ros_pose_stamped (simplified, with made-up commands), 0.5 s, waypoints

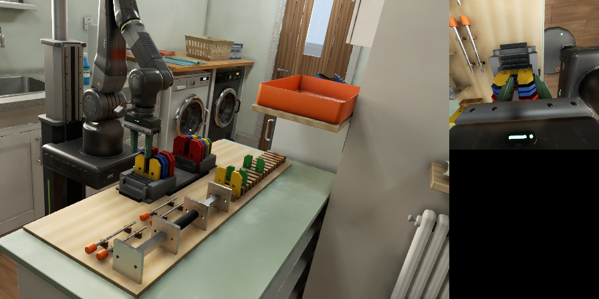R 323 -97 140, 0 1 -100, -100 1 0, 45. Base. Camera 1011 -914 573, -41 84 -35, 87 48 14
pose: {position: {x: 0.3226, y: -0.0967, z: 0.1398}, orientation: {x: -0.704, y: 0.710, z: 0.002, w: 0.004}}
gripper: {position: 0.0448}
base: {forward: 0.0000, left: 0.0000, turn_left: 0.000}

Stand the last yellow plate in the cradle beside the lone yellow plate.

pose: {position: {x: 0.3873, y: -0.0426, z: 0.1696}, orientation: {x: -0.704, y: 0.710, z: 0.002, w: 0.004}}
base: {forward: 0.0000, left: 0.0001, turn_left: 0.000}
